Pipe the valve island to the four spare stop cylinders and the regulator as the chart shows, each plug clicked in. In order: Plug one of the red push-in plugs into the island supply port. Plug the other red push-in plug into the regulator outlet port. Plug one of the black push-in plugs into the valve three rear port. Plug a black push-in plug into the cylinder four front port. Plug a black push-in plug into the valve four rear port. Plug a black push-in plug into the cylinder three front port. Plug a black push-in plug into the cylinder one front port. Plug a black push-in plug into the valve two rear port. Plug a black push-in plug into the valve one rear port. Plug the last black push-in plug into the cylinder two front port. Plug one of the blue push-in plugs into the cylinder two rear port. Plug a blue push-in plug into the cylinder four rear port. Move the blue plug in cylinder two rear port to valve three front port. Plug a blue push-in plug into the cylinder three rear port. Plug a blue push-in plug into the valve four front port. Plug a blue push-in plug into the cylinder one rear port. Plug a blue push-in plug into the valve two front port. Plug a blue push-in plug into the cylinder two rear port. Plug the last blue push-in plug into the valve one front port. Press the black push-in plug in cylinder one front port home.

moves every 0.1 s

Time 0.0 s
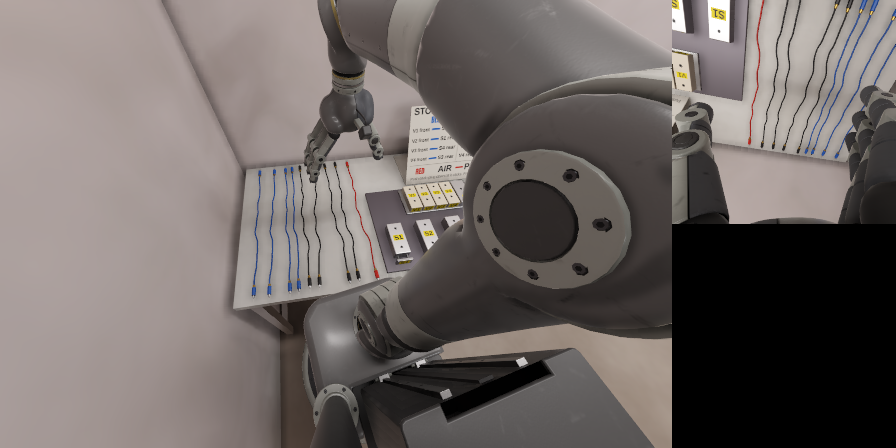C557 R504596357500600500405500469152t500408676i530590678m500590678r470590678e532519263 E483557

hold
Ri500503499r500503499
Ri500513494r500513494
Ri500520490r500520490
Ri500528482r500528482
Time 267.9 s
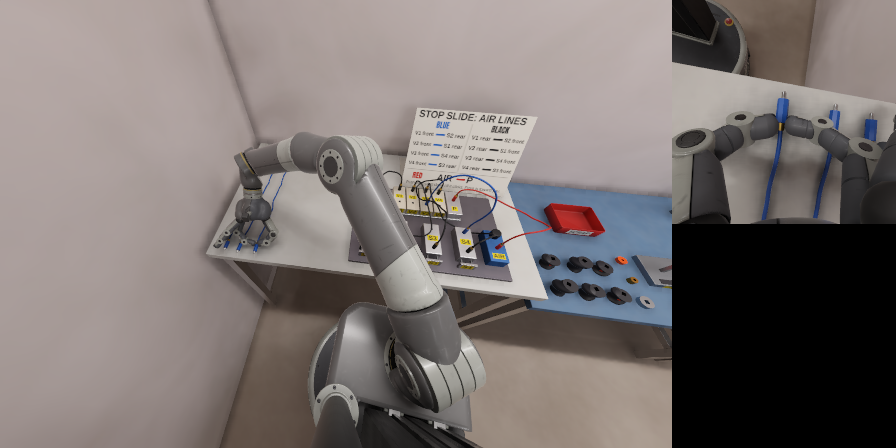C557 R428674337492581442400492502005t500482658i530618663m500511661r470619662e505572327 E513557

R500484500i500494505r500493505
R501487499t500506497i500492505m500491495r500492506
R500492500i500494504m500490495r500494505
Rt500507496i500496503m500489494r500492505
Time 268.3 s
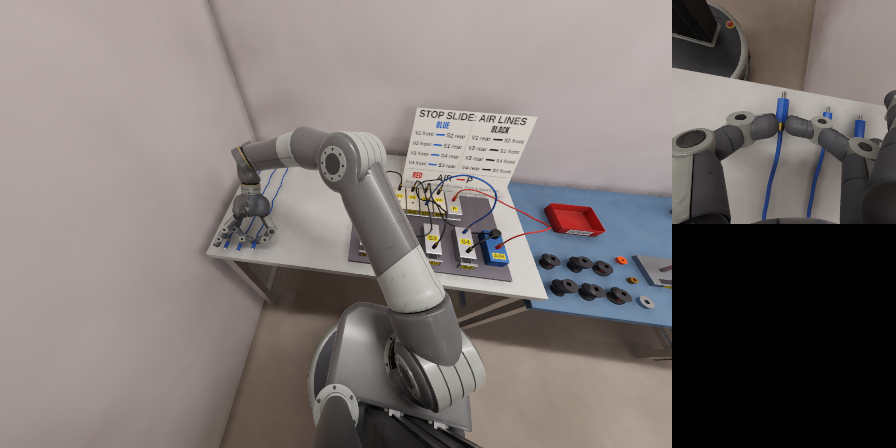C557 R428669337492581442400492502005t500482658i530610668m500511661r470611668e506570326 E513557

Ri500493504m500488493r500495503
hold
R501499499t500508495i500495503m500487492r500495503
R502493498499501501500t500509495i500494503m500486492r500494503
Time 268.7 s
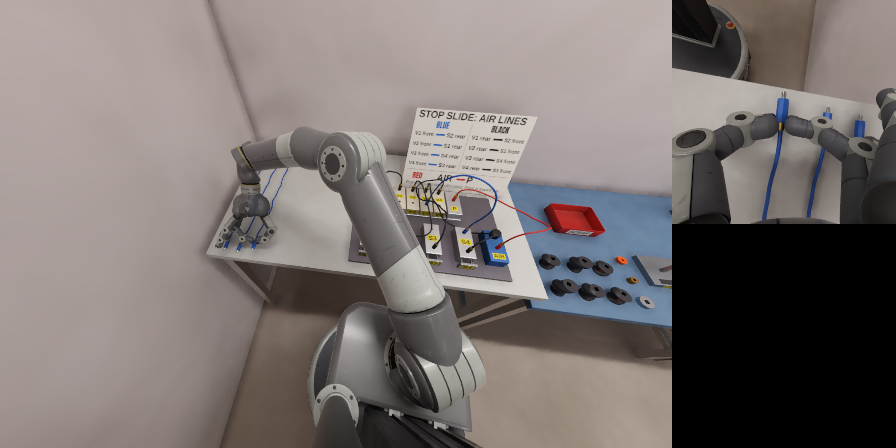C557 R428669336492581442400492502005t500482658i530604672m500511661r470605672e506570325 E513557

R502485497497503503500i500494503m500485491r500494503
R505477494494506505500r500494503
R507472490491508507500t500510494i500495502m500484490r500495502
R509471488490510509500i500496502r500495502
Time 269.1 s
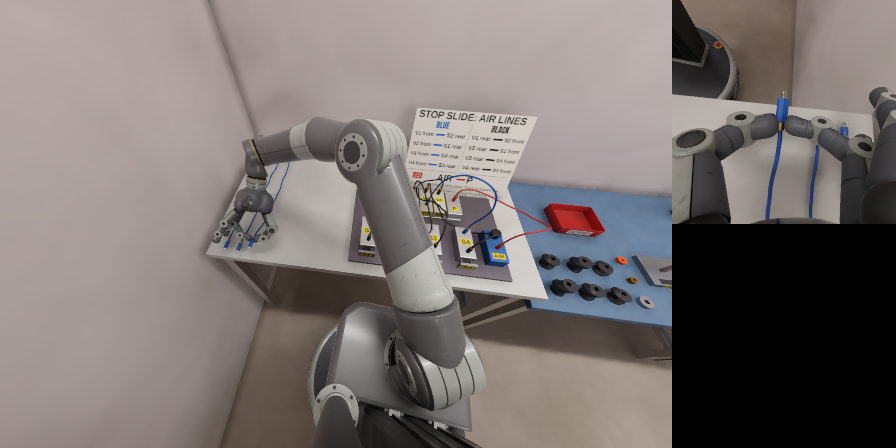C557 R430658333480574436402484513005t500482658i530597675m500511661r470597675e514564325 E513557

R509472487489511510500t500511493m500483489r500497501e533481497
R509472486488512510500i500500501m500482489r500501500
R509473486488512509500t500512493i500502499m500481488r500503499
R509474486489512509500i500504498r500504498
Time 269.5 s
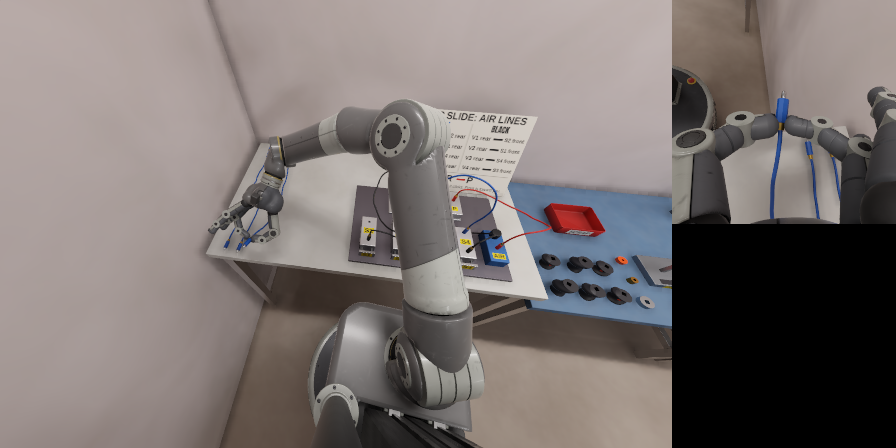C557 R433646327458558431409474534005t500482658i530597676m500511661r470598675e528556324 E513557

R509475486489513509500t500513492i500504497m500480487r500504498
R512474485488513508500i500504498m500479486r500504498
R516472485488513508500t500514492i500503498
R523468484489511507500t500514491i500502499m500478485
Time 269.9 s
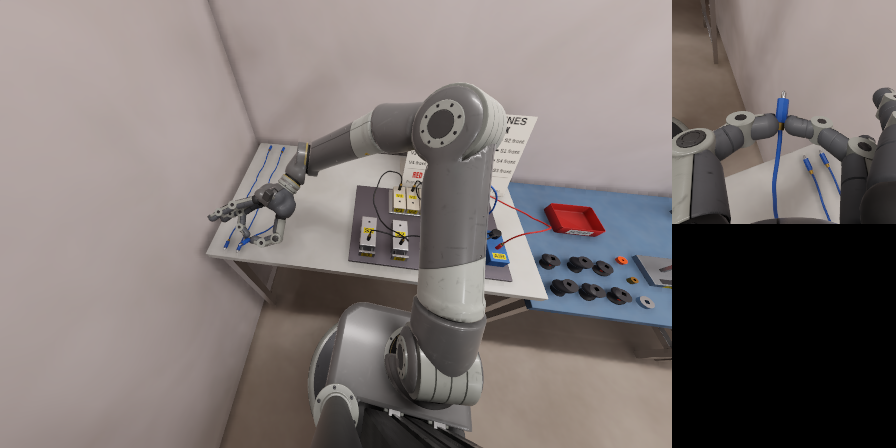C557 R439633320438541433422472555005t500483659i530601673m500511661r470602673e543548319 E513557

R530465484490509506500
R537466486493505504500t500515491m500477484r500499500
R541469489495501502500t500516490i500499501m500476483
R544471492497496500500
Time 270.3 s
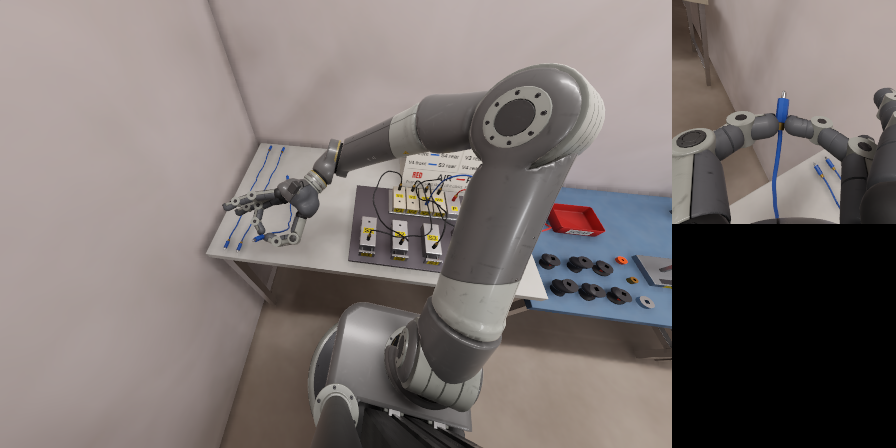C557 R455619315432532435427473563005t500483659i530602673m500511661r470601673e555537305 E513557

R546474495499492499500i500497501m500475482r500499501
R548477497501490498500
R549479499503488497500t500517489i500497501m500474481r500498502
R549481500504486496500
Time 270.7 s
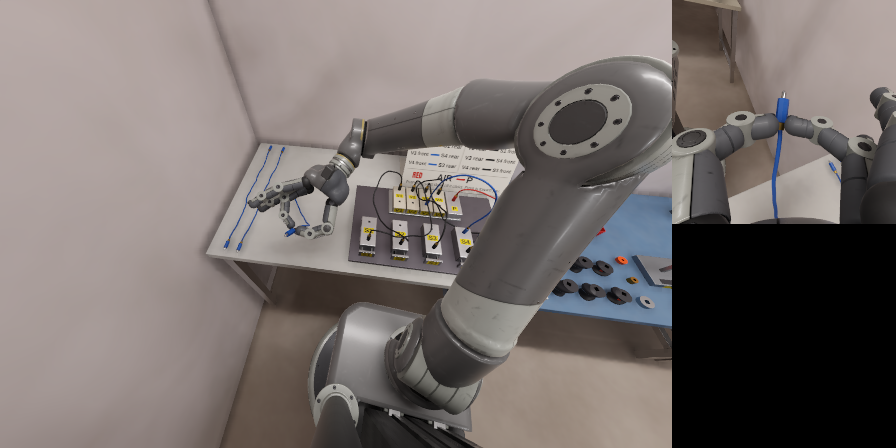C557 R476609314442537428419473552005t500483659i530598674m500511661r470600674e562532294 E513557

R549483502505484495500t500518488i500498501m500473480r500497501
R550484503506483494500e509499493
R550485503507482494500i500498501m500472479
R550486504508482494500i500498501r500498501
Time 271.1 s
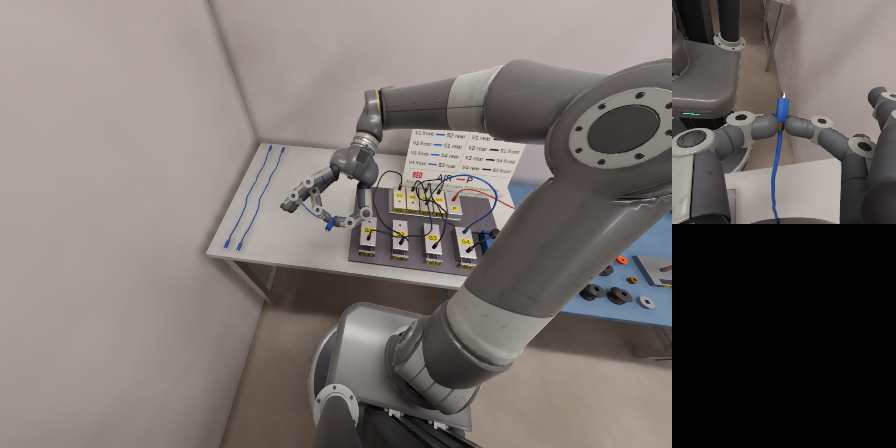C557 R498602314463549422407475529005t500483659i530597675m500511661r470597675e566530289 E513557

R551488506508483494500
R552489507508484494500
R551491507509484493500
R551493509510485494500
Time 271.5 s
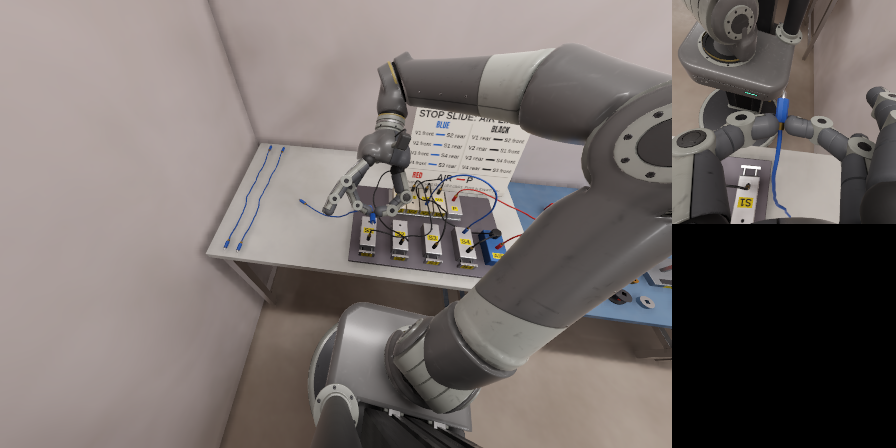C557 R521598317484563424402481504005t500483659i530595676m500511661r470595676e572530284 E513557

R551496511510485494500e510500491
R551499513510486495500
R550503515511487495500
R550507517512488496500
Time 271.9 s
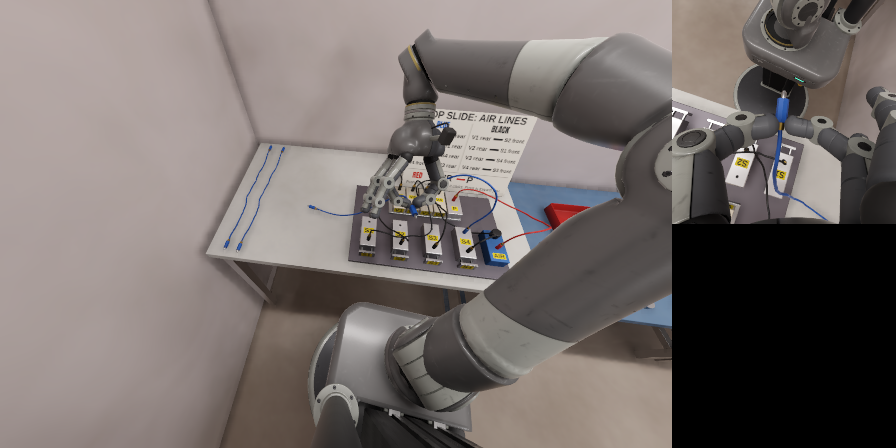C557 R543599323501575434402487484005t500483659i530595676m500511661r470595676e575529278 E513557

R548510520512490497500
R545515523512491499500
R543520526512492500500e519506497
R540524527512494501500e525510499
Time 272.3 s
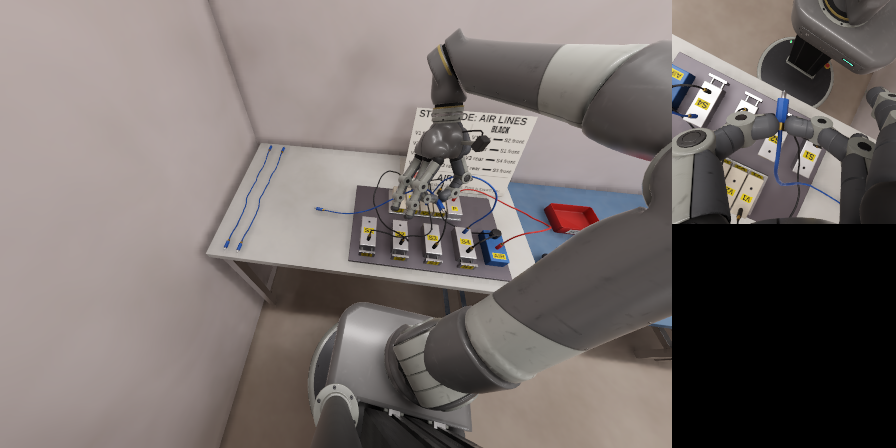C557 R562607333508585448405491470005t500483659i530595676m500511661r470595676e580530275 E513557

R538527529513495503500e527512498
R536528528515495504500e529513493
R534529525517496505500e532514486
R529528521518496506500e533515479
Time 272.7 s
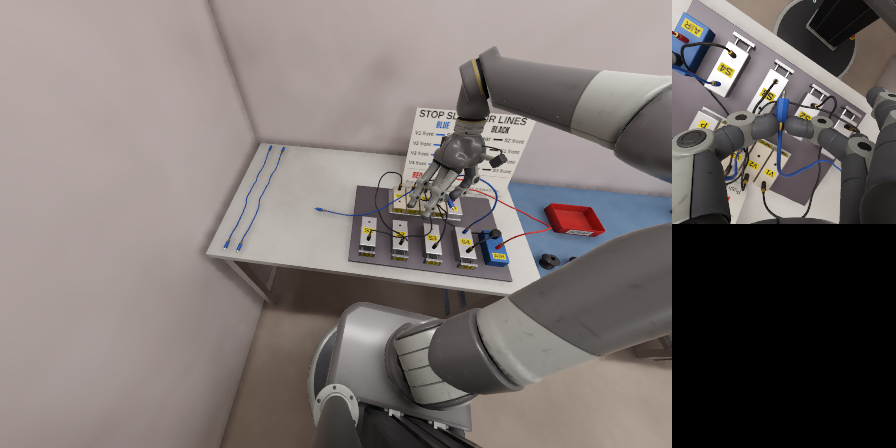C557 R577620345504595468408491463005t500483659i530595676m500511661r470595676e593535273 E513557

R524525517519497507500t500520487i500499501m500471479r500499500
R517522513519498507500
R513520508519499507500
R508519504519499508500
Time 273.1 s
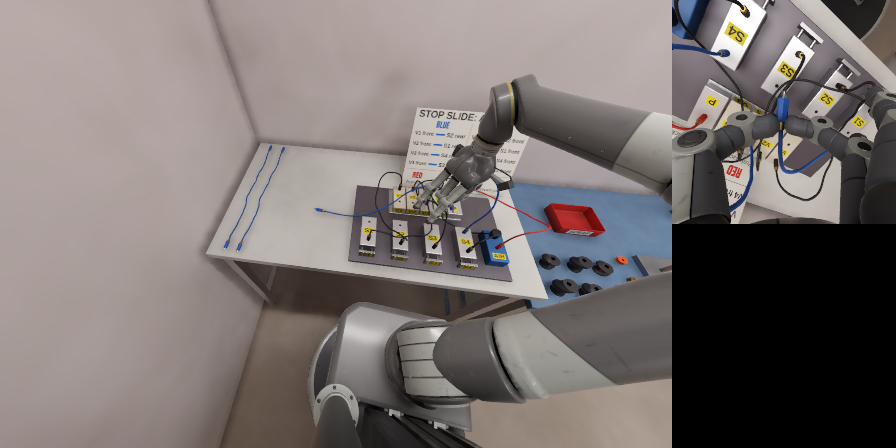C557 R583629350494600494410492458004t500483659i530595676m500511661r470594676e606542261 E513557

R505518502518499508500
R502518500518500508500
R501520500518500508500e530534459
R501523500518500508500e529538460
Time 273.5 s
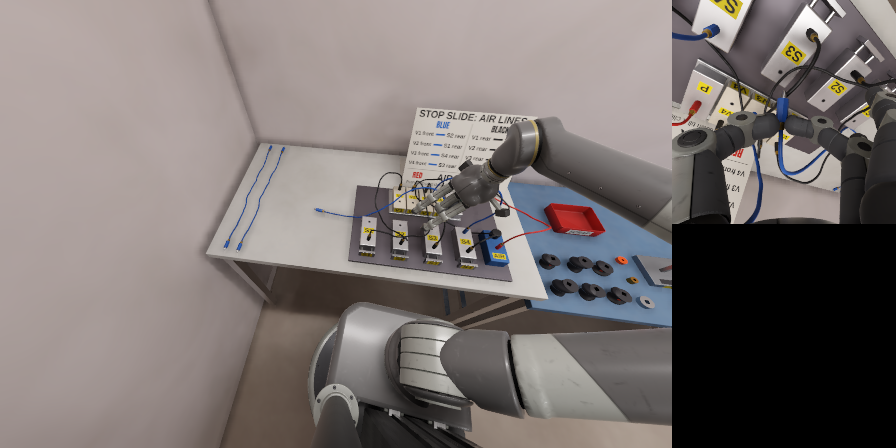C557 R583638350482597519411492455004t500483659i530595676m500511661r470594676e618553245 E513557

R501527501518500509500
R500528502516500508500
R499528502514500506500
R499525503510500504500
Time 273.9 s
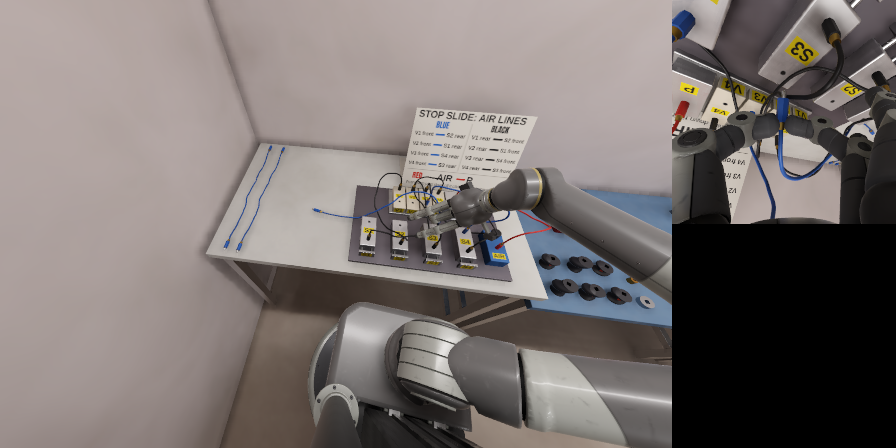C557 R582650351473588539412493454004t500483659i530595676m500511661r470594676e627569232 E513557

R498519503507500503500
R499511502504500502500
Rt500518488i500499500m500472480
Rt500515490i500497501m500476484r500497501
